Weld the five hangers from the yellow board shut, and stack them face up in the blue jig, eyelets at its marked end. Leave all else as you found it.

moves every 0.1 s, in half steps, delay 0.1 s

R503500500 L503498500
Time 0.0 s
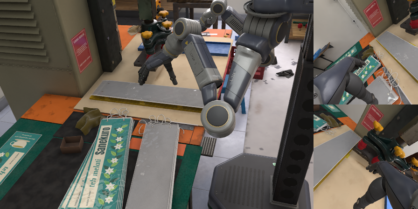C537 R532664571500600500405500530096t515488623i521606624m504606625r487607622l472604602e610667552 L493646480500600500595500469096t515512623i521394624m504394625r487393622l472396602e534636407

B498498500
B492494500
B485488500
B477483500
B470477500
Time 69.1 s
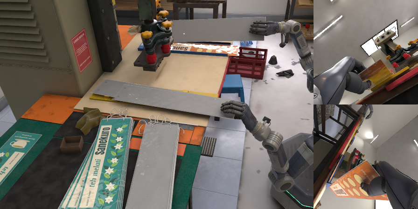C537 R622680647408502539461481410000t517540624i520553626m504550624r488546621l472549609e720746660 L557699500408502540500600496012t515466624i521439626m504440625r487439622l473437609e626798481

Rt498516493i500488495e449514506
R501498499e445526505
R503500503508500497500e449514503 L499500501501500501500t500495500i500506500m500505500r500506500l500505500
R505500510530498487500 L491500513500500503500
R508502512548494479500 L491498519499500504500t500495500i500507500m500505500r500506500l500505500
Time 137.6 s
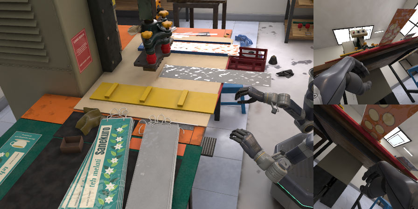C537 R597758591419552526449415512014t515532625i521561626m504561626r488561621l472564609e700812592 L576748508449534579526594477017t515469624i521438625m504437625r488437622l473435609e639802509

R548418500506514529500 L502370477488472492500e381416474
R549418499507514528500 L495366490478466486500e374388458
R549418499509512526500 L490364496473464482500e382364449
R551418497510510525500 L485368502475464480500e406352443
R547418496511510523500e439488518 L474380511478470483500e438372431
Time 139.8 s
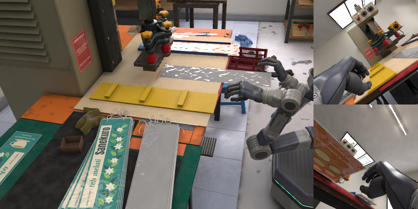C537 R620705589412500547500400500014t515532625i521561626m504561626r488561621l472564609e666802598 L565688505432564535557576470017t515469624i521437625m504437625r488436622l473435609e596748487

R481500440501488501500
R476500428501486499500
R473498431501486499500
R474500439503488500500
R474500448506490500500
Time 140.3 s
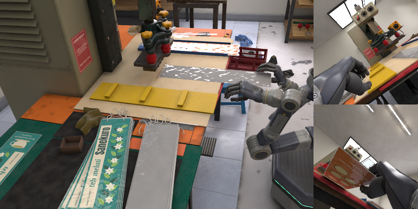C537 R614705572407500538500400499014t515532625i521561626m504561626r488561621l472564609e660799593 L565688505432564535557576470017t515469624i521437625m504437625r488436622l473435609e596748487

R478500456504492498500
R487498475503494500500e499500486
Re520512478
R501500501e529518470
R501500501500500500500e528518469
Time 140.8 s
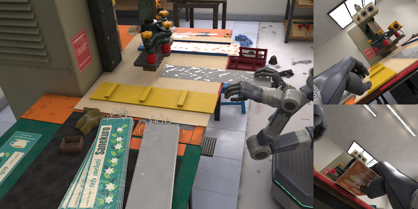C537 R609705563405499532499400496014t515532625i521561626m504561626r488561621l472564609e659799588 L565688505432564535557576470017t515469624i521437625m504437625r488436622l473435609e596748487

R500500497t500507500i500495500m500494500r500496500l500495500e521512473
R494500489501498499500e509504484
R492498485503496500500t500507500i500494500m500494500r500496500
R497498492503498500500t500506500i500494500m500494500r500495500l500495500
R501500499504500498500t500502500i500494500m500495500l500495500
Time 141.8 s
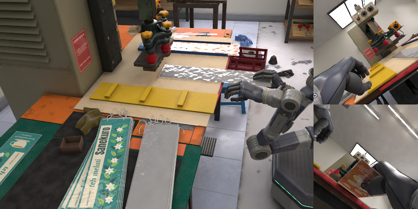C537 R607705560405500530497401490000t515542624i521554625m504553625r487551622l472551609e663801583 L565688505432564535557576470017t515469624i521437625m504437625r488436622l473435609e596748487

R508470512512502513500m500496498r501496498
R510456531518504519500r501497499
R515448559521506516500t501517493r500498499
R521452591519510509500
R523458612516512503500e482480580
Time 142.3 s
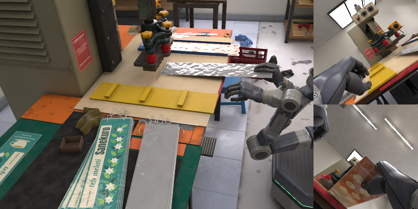C537 R609696568406485532507403477000t516542624i520555625m504553625r488550622l472551609e661800589 L565688505432564536557576470017t515469624i521437625m504437625r488436622l473435609e596748487

R524464620515514498500e485470601
R523468622517514493500e497462618
R518470621519514490500e519456635
R517472619523514486500
R515474615526512483500r501497498
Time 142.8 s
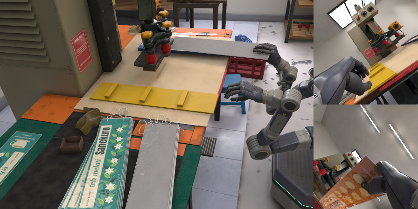C537 R615686601411482541500408460000t515542624i520555625m504553625r487550622l472551609e659790619 L565688505432564536557576470017t515469624i521437625m504437625r488436622l473435609e596748487

R513476611529512483500
R512478610533510478500
R512480607535506472500
R515486591536502468500e609434565
R515490570538498464500e573432544
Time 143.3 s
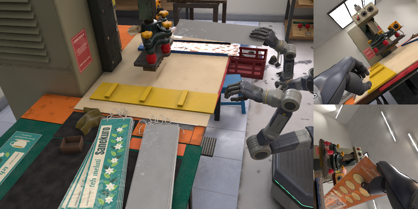C537 R618680629412487546479424439000t516542624i520555625m504553625r488550621l472551609e688774652 L565688505432564536557576470017t515469624i521437625m504437625r488436622l473435609e596748487

R513494549542494462500
R512498535546492463500
R511500523551492467500
R511500518554492470500
R511502518554492473500
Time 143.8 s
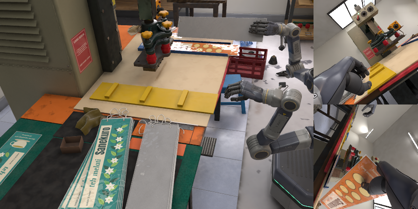C537 R622679646409501540461469413000t516543624i520555625m504553625r488550621l472551609e702755661 L565688505432564535557576470017t515469624i521437625m504437625r488436622l473435609e596748487

R508502515555494474500
R508504512555494477500e509438505
R509504511555494477500e513442504
R508506512556496480500e513450501
R506506511558498482500e511458499
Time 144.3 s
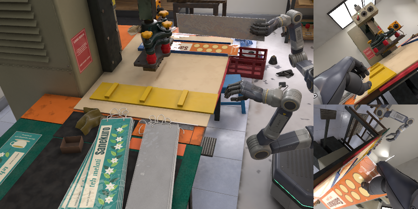C537 R624680650407504536466521408000t516543624i520555625m504553625r488550621l472551609e704738663 L565688505432564535557576470017t515469624i521437625m504437625r488436622l473435609e596748487

R505506507559498485500e510462498
R504508504559496485500e511466497
R506512503559498488500
R506512500559500491500t499516493i500488495r500499499
R503514494560500492500
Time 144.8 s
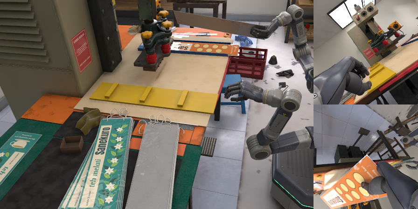C537 R625684653406499535477575438000t516543624i520556625m504553625r488549621l472551609e707729662 L565688505432564535557576470017t515469624i521437625m504437625r488436622l473435609e596748487

R498516490561500495500e518494498
R487518478558500498500e514498499
R475520465554500503500e503500500
R468518458537498504500
R467512459516496501500e467494500
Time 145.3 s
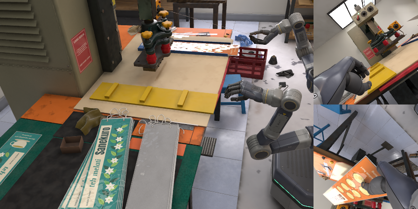C537 R623687649406487531481597483000t516543624i522555625m504553625r488550621l472551609e710727662 L565688505432564535557576470017t515469624i521437625m504437625r488436622l473435609e596748487

R473502468506496500500e456496501
R480502474e462500501
R489500485e476500500
Re490500499
hold
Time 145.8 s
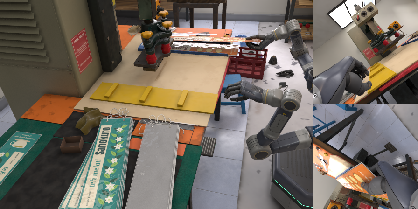C537 R615690640405483527481598495000t516542624i522555625m504553625r488550620l472551609e702726662 L565688505432564535557576470017t515469624i521437625m504437625r488436622l473435609e596748487

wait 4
R501498499
hold
hold
hold
Re473512500
Re457520500
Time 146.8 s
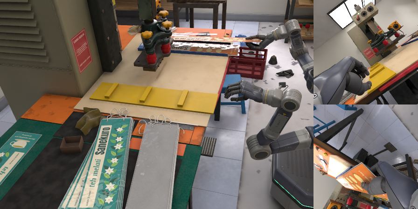C537 R615690640405483527481598495000t516543624i522555625m504553625r488550620l472551609e702726662 L565688505432564535557576470017t515469624i521437625m504437625r488436622l473435609e596748487

R500498497e459518498
R495500490e470508497
R488502481
R480508471503502503500
R475510465e470496495
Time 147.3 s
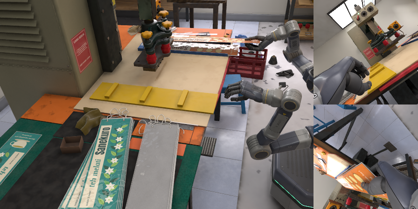C537 R613691637405483527481598495000t516543624i522555625m504553625r488550620l472551609e693729662 L565688505432564535557576470017t515469624i521437625m504437625r488436622l473435609e596748487

R485518478e489504498
R498526496
R504526504501502499500
R502520504504504498500
R500514506507504498500
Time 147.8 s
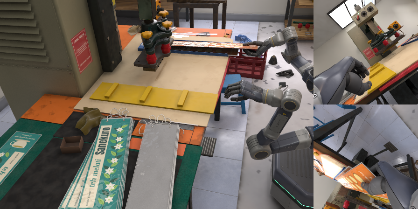C537 R610697634406483528481598497000t516543624i522555625m504553625r488550620l472551609e691731662 L565688505432564535557576470017t515469624i521437625m504437625r488436622l473435609e596748487

R500510508508506497500
R500508506510506495500
R500506503512506495500
R500506503514504496500
R500508500512502495500t499512496i499491497m500497499r500499500
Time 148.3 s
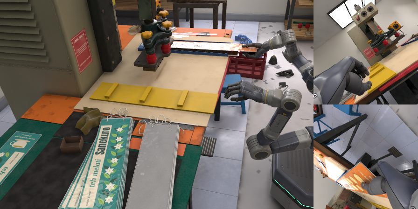C537 R610700636407484531485599508000t516542624i522555625m504553625r488550620l472551609e692729662 L565688505432564535557576470017t515469624i521437625m504437625r488436622l473435609e596748487

R501506499510500495500t500504499i500497499m500499500r500499500
R501504499508500497500t500499500i500501500m500501500r500501500l500501500
R501504499500500497500t500498500i500503500m500502500r500502500l500503500
R501504499494500497500t500497500i500504500m500504500r500504500l500504500
R501504499493500496500t500497499i500505500m500505500r500504500l500505500
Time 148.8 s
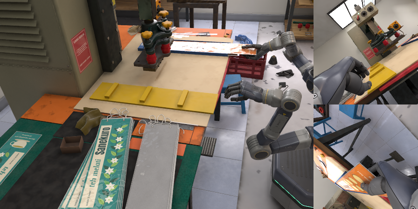C537 R610702636406486531489599513001t516540625i522557625m504555625r488552621l472553609e693728662 L565688505432564535557576470017t515469624i521437625m504437625r488436622l473435609e596748487

R506504500493498496500t500494500m500506500r500510501l500509500
R524502494494496497500t500494500r500510501e527496503
R548500489496494499500l500507500e553492504
R575498482496488499500i499500500r500502500e544516505 L503498500
R595500478496484499500r500499500e533538505
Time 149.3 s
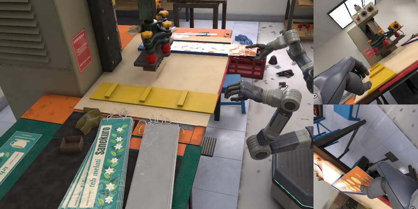C537 R617703634404490528491599507013t515533624i522561625m504561625r487563622l472563609e698728662 L565688505432564535557576470017t515469624i521437625m504437625r488436622l473435609e596748487

R599500479496486499500e534534504
R590498481496488499500e537522501
R557494487496488499500
R525488496497492500500t499500500
R499480501
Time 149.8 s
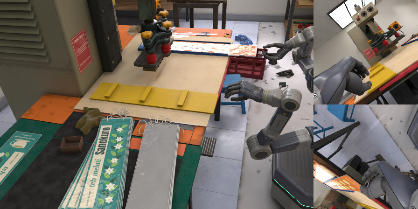C537 R638702629402491516492600501013t516533624i521561625m504561625r488562622l472564609e707735663 L565688505432564535557576470017t515469624i521437625m504437625r488436622l473435609e596748487

R482476505
R459484509501504499500
R443496513500508500500
R432500517500510500500
R427500518500510500500i500501500
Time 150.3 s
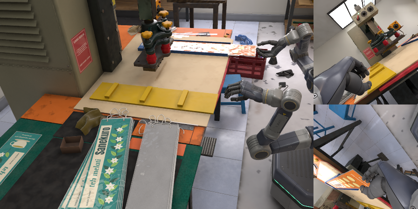C537 R628699632402492519492600501013t515533624i521560625m504561625r488562622l472564609e703731663 L565688505432564535557576470017t515469624i521437625m504437625r488436622l473435609e596748487

R425500518501512501500e469482496
R426500517501512501500e456490495
R444498512500510500500e449498494
R464500508e461504495
R479498505499504501500e471508496
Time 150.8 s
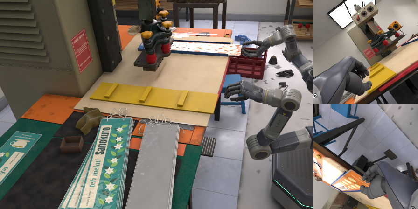C537 R610699637404492528492600503013t515533624i521561625m504561625r488562622l472564609e692728661 L565688505432565535557576470017t515469624i521437625m504437625r488436622l473435609e596748487

R487498502e477506496
R499498499500502500500e490504499
R512500495e499500499
R528500490
R535498488
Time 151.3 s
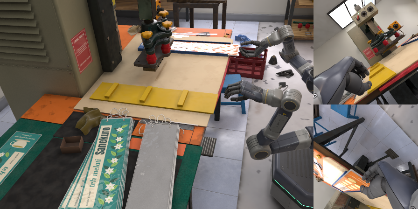C537 R609699637405492530492600502014t515533624i521561625m504561625r488562622l472564609e687729661 L565688505432564535557576470017t515469624i521437625m504437625r488436622l473435609e596748487

R524498492
hold
hold
hold
R510500501t500495500i500504500m500505500r500504500l500504500e511500502 Lt500505500i500495500m500496500r500496500l500495500
R521502503t500489500i500510500m500511500r500510500l500510500e530498505 Lt500509500i500491500m500491500r500491500l500491500
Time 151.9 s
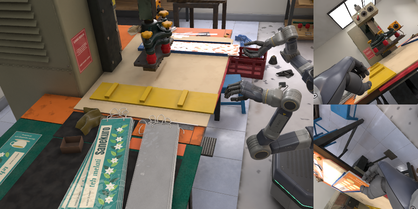C537 R613699636405492530492600502014t515533624i521561625m504561625r488562622l472564609e689729661 L565688505432564535557576470017t515469624i521437625m504437625r488436622l473435609e596748487

R531504504l500510500e547498507
R539506505r500507500e557498505
R543508506e564500503
R541508505e562502502
R533506505e551504500
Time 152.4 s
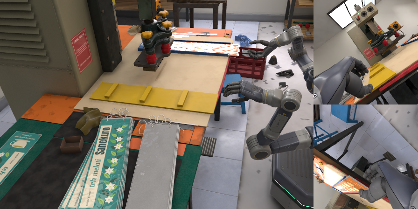C537 R621701637405492530492600502034t515522624i521571625m504572625r487572622l472574609e702728662 L565688505432564535557576470034t515477624i521429625m504428625r487428622l473426610e596748487

R524504503e534502498
Re517500499
hold
hold
hold
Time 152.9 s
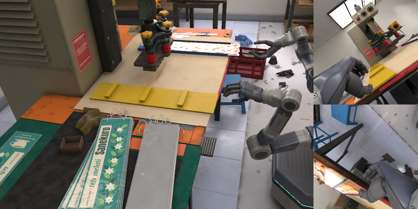C537 R627702638405492530492600502035t515522624i521571625m504572625r487572622l472574609e710728662 L565688505432564535557576470034t515478624i521429625m504428625r487428622l473426609e596748487

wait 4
L501500496
hold
L501498499
hold
hold
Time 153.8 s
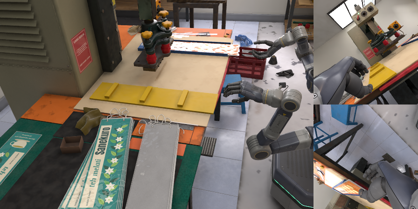C537 R626702638405492530492600502035t515522624i521571625m504572625r487572622l472574609e710728662 L565688505432564535557576470034t515478624i521429625m504428625r487428622l473426609e596748487

hold
L501500499
hold
hold
hold
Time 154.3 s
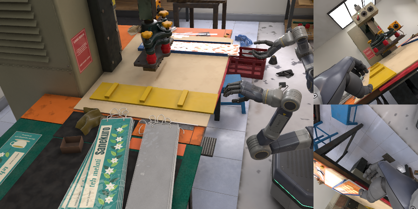C537 R627702638405492530492600502035t515522624i521571625m504572625r487572622l472574609e710728662 L565688505432564535557576470034t515478624i521429625m504428625r487428622l473426609e596748487

hold
hold
hold
hold
hold
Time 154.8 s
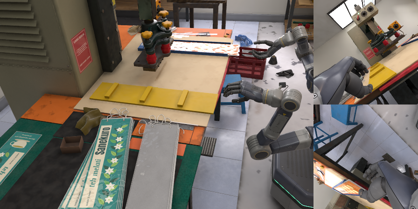C537 R626702638405492530492600502035t515522624i521571625m504572625r487572622l472574609e710728662 L565688505432564535557576470034t515478624i521429625m504428625r487428622l473426609e596748487

done
